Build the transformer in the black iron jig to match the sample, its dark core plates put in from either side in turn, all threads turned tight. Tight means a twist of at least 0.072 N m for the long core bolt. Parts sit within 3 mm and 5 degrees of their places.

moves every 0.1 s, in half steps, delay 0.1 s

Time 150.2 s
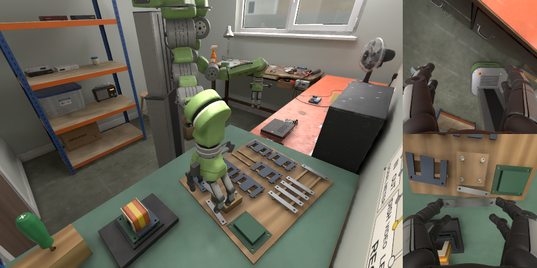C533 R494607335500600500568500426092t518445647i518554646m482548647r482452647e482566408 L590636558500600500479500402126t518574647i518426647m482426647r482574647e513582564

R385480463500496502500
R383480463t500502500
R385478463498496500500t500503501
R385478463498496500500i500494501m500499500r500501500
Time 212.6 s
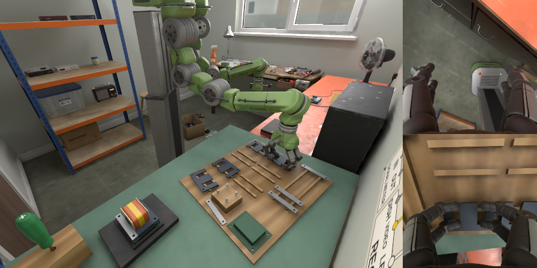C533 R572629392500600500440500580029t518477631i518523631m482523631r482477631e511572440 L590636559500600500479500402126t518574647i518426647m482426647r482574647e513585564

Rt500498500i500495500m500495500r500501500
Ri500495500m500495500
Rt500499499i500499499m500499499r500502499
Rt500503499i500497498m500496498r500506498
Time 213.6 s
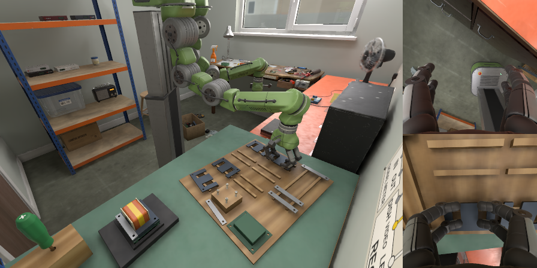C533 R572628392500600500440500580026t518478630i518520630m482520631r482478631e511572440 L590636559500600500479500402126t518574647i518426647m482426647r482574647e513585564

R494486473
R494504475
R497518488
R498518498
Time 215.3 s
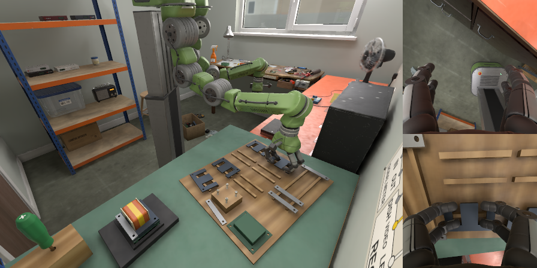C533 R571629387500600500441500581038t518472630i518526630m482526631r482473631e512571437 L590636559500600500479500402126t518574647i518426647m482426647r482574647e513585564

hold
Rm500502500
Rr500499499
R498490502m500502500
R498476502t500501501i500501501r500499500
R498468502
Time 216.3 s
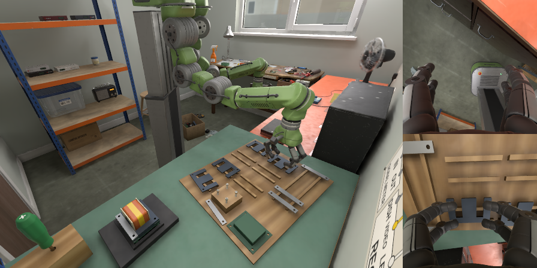C533 R571622387500600500441500581041t518472631i518529631m482529630r482471630e512568437 L590636559500600500479500402126t518574647i518426647m482426647r482574647e513585564

R500488500e504506496 Le504512500
R500480500e504502496
R498484502e502496498
hold
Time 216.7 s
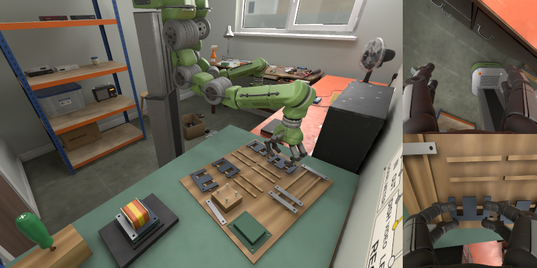C533 R572620387500600500441500581041t518472631i518529631m482529630r482472630e513569437 L590636559500600500479500402126t518574647i518426647m482426647r482574647e513587564

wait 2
Rm500500501
Rt500495505i500505505m500505506r500495506
Rt500483513i500519514m500519514r500481514
Rt500467515i500534515m500535515r500465515
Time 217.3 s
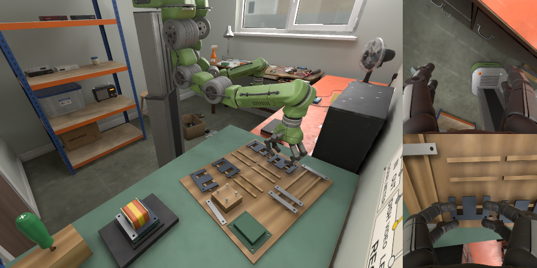C533 R571620387500600500441500581044t518470632i518530632m482530632r482470632e513568437 L590636559500600500479500402126t518574647i518426647m482426647r482574647e513586564

Rt500466510i500537509m500537509r500463509
Rt500474502i500524502
Rt500486499i500511499m500511499r500489499
Rt500494499r500497500
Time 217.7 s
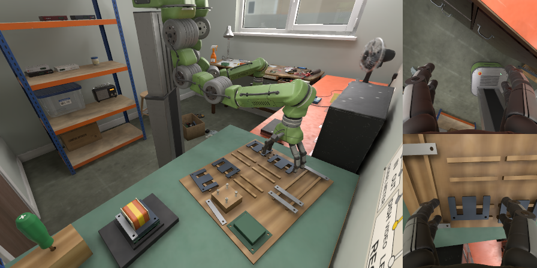C533 R571620387500600500441500581123t518432648i518571647m482571647r482429647e513568437 L590636559500600500479500402126t518574647i518426647m482426647r482574647e513586564

hold
R498496502t500505500i500497500m500497500r500503500
R500488502t500512500i500491500m500491500r500510500
R500482502t500512500i500488500m500488500r500511500
R500494502t500504500i500499500m500498500r500501500
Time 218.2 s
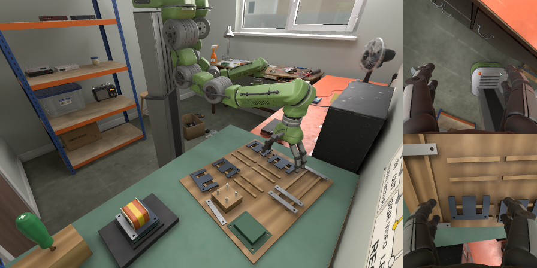C533 R571619387500600500441500581121t518432647i518569647m482569647r482431647e513568437 L590636559500600500479500402126t518574647i518426647m482426647r482574647e513586564

R498512502t500502501i500494502m500494502r500505502
R498512502t500498500i500496500m500497500r500504500
Rt500501499i500497499m500497499r500503499
Rt500502499i500499499m500499499r500501499
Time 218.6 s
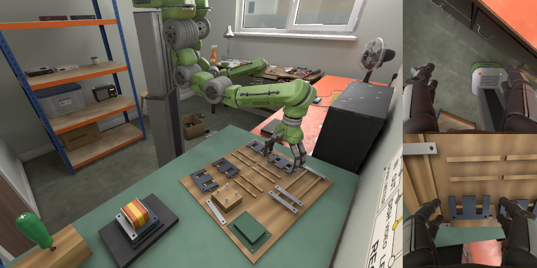C533 R572620387500600500441500581107t518438647i518561648m482561648r482438648e513568437 L590636559500600500479500402126t518574647i518426647m482426647r482574647e513586564

Rt500502500i500499500m500498500r500501500
Ri500499500m500499500r500501500
Rt500502500i500496500m500496500r500503500
R498502502t500506501i500491501m500491501r500509501
R498518502500498500500t500501500i500501500m500502500r500499500
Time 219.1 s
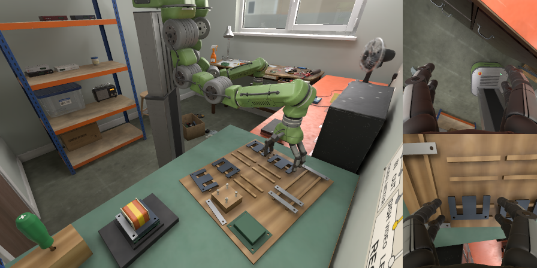C533 R572620387500600500441500581103t518440647i518559647m482558647r482441647e513568437 L590636559500600500479500402126t518574647i518426647m482426647r482574647e513586564

R498532504
R498532504t500497499i500505499m500505499
R498524502r500498499
R498512502
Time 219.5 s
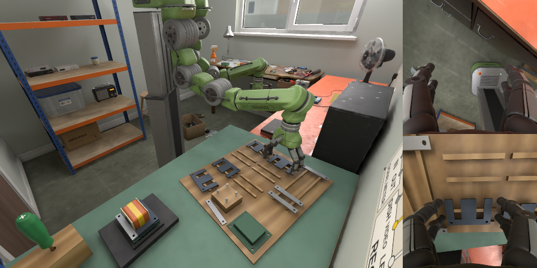C533 R571625388500600500440500580102t518441647i518559647m482559647r482440647e513571437 L590636559500600500479500402126t518574647i518426647m482426647r482574647e513586564

hold
hold
Rt500507500i500495500m500495500r500505500
hold
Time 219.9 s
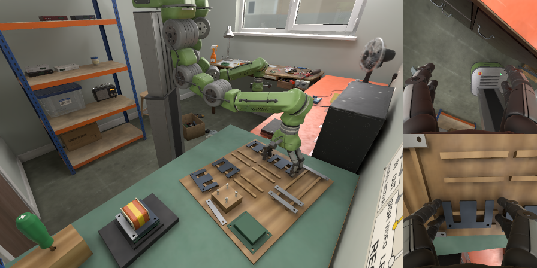C533 R571627388500600500440500580103t518440646i518560647m482559646r482440647e512572437 L590636559500600500479500402126t518574647i518426647m482426647r482574647e513586564

Rt500505500i500495500m500495500r500505500
Rt500497500i500495500m500494500r500505500
Rt500499501m500496501
Rt500504501i500491501m500491501r500509501
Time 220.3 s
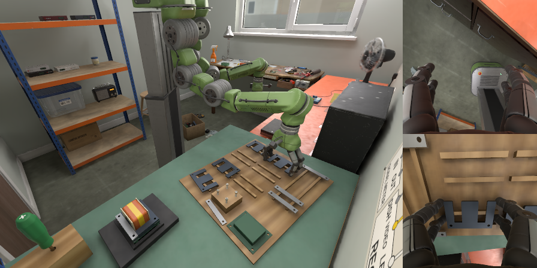C533 R571627388500600500440500580095t518443647i518555646m482554646r482445646e512572437 L590636559500600500479500402126t518574647i518426647m482426647r482574647e513586564

Rt500508501i500487501m500487501r500514501
hold
R498500500
hold
R494488497500502500500
R486468495500508500500
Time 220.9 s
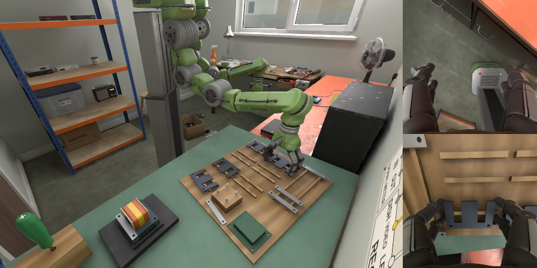C533 R571627388500600500440500580092t518446647i518553647m482553647r482445646e512572437 L590636559500600500479500402126t518574647i518426647m482426647r482574647e513586564

R460458480500526500500
R423462461500548500500
R396470448500566500500
R387474442500574500500
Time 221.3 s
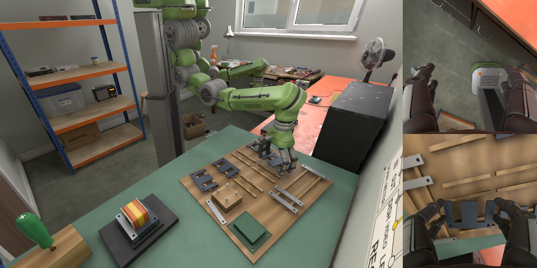C533 R557619380500600500469500595092t518445647i518553647m482553647r482445647e505571436 L590636559500600500479500402126t518574647i518426647m482426647r482574647e513586564

R385476439502574500500
R385476439502574500500
R385474439500576502500
R385474439500576502500
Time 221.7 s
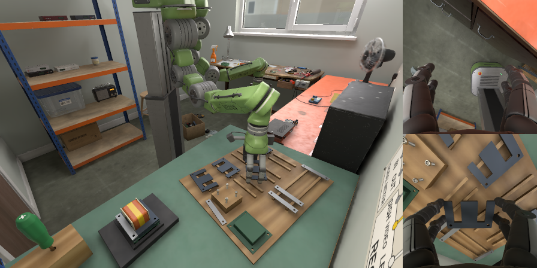C533 R536615368501600500517500599092t518445647i518553647m482553647r482445647e498571433 L590636558500600500479500402126t518574647i518426647m482426647r482574647e513586564

R385474439500576502500
R383474439500574502500
R383476441500574502500
R385474441500574500500
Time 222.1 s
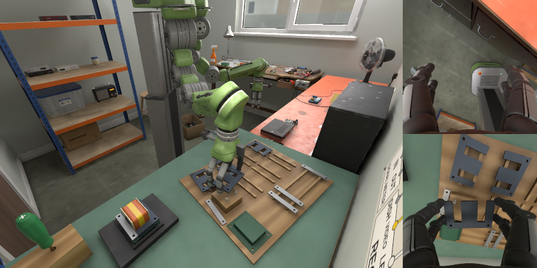C533 R511610355501600500567499574092t518445647i518553647m482553647r482445647e490570427 L590636558500600500479500402126t518574647i518426647m482426647r482574647e514586564

R387474442498574500500
R387474442498574502500
R387474442500574502500
R385474441500574502500
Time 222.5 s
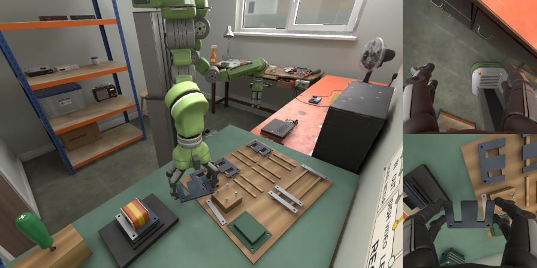C533 R486605342501600500596499527092t518445647i518553647m482553647r482445647e481567417 L590636558500600500479500402126t518574647i518426647m482426647r482574647e514586564

R385474441498574502500
R387474442498574502500
R387478442498574502500
R387490442498574502500
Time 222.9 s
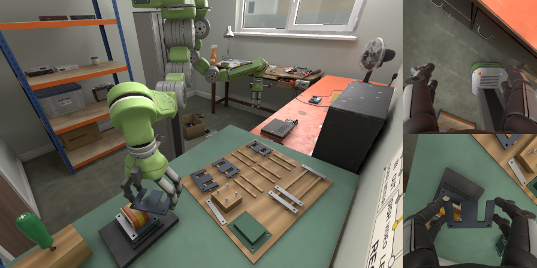C533 R459600327500600501594500465092t518445647i518553647m482553647r482445647e468558400 L590636558500600500479500402126t518574647i518426647m482426647r482574647e514586564

R398520449496566502500
R421558461496550502500
R452576476496532500500
R479566488496514500500
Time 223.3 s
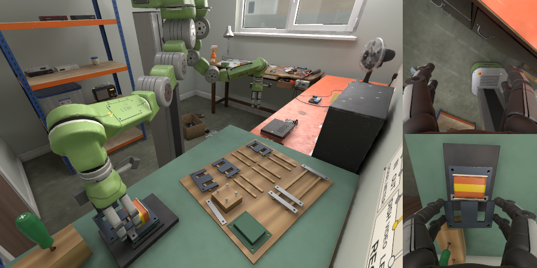C533 R442608319500600502575501433092t518445647i518553647m482553647r482445647e460553394 L589636558500600500479500402126t518574647i518426647m482426647r482574647e514586564

R496542498496504502500
R502518500
hold
hold
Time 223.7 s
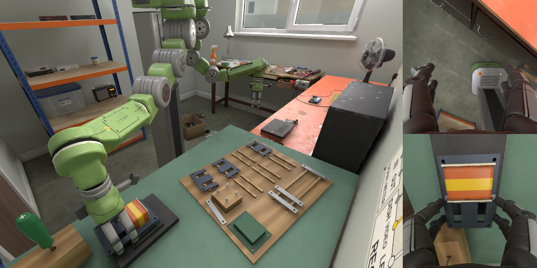C533 R441616318500600501572500430092t518445647i518553647m482553647r482445647e458553393 L590636558500600500479500402126t518574647i518426647m482426647r482574647e514586564

hold
R503496506498498500500
R507496511496496500500
R511498513498496500500
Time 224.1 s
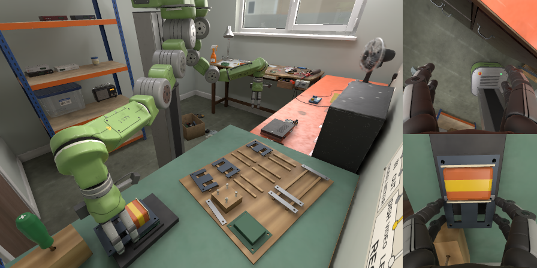C533 R441616318500600499573499431092t518445647i518553647m482553647r482445647e459556394 L589636558500600500479500402126t518574647i518426647m482426647r482574647e514586564

R513496515
R518496522
R523498530
R527498535
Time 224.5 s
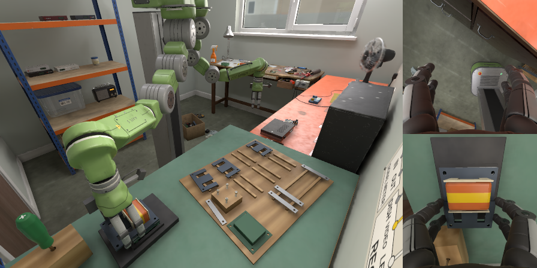C533 R445616321500600499573499432092t518445647i518553647m482553647r482445647e460560397 L590636558500600500479500402126t518574647i518426647m482426647r482574647e514586564

R527496533
R522496526
R514498519
R507502511
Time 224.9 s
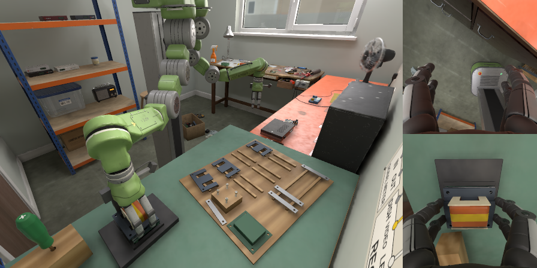C533 R450616328500600499573499432092t518445647i518553647m482553647r482445647e464569403 L590636559500600500479500402126t518574647i518426647m482426647r482574647e514586564

R502506504
hold
hold
hold
R500500504t500505501i500492501m500492501r500510501
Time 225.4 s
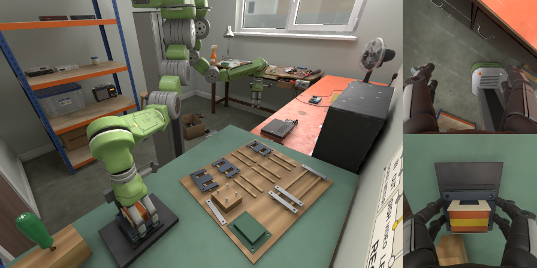C533 R451617328500600499573499432092t518445647i518553647m482552647r482445647e464569403 L590636558500600500479500402126t518574647i518426647m482426647r482574647e514586564

Rt500502500i500497500m500497500r500503500
Rt500499500i500501500m500501500r500499500
Rt500498500i500501500m500501500r500499500
Rt500498500i500502500m500502500r500498500
R498498502t500498500i500502500m500502500r500498500
Rt500495500i500506500m500506500r500495500
Rt500494500i500507500m500508500r500494500
Rr500496500
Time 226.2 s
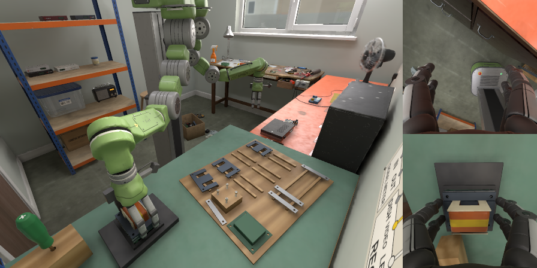C533 R451617328500600499573499432100t518441647i518557647m482556647r482441646e464569403 L590636558500600500479500402126t518574647i518426647m482426647r482574647e514586564

hold
hold
hold
R500494502
R500472502
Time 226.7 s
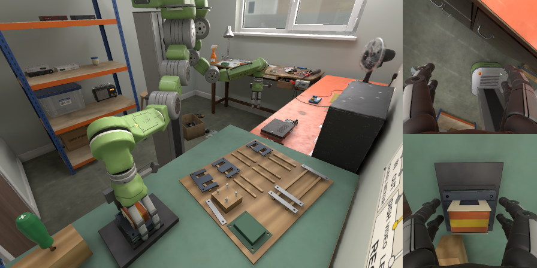C533 R451617328500600499573499432109t518437647i518562647m482563647r482437647e464569403 L590636558500600500479500402126t518574647i518426647m482426647r482574647e514586564

R506448505
R529428511
R559424515500502500500
R590452522500504500500
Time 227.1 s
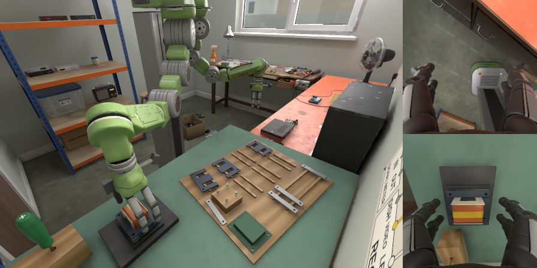C533 R455606329500600498573499432109t518437647i518562647m482563647r482437647e467566403 L589636558500600500479500402126t518574647i518426647m482426647r482574647e514586564

R614490526502506500500
R624512529502506500500
R626516529502506498500
R624516529502506498500
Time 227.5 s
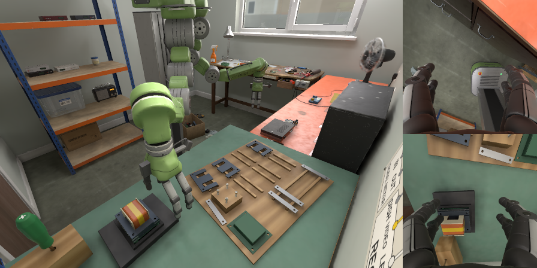C533 R476603333499600498571499429109t518437647i518562647m482563647r482437647e476568406 L590636559500600500479500402126t518574647i518426647m482426647r482574647e514586564

R622516529502506498500
R622516529500506498500
R622516529500506500500
R622514529500504500500
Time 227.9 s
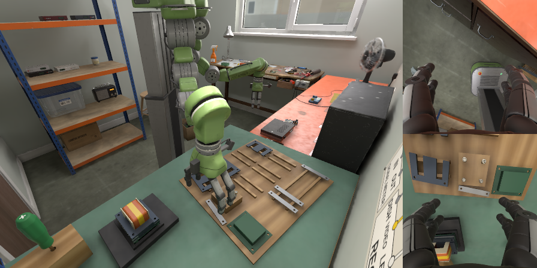C533 R503607339500600499567500426109t518437647i518562647m482563647r482437647e488572410 L590636558500600500479500402126t518574647i518426647m482426647r482574647e514586564

R622516531500504498500
R622516531500506498500
R620514529500506498500
R620514529500506498500
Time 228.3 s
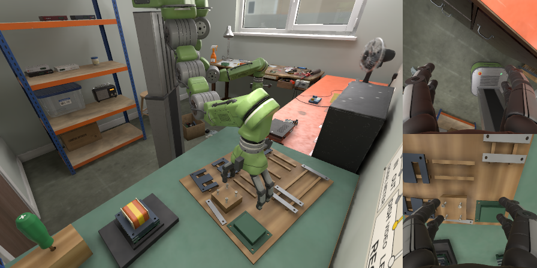C533 R530611345499600500564501423109t518437647i518562647m482563647r482437647e501574412 L590636558500600500479500402126t518574647i518426647m482426647r482574647e514586564

R622514529498506498500
R618514529498506498500
R606514526
R577520519498502498500
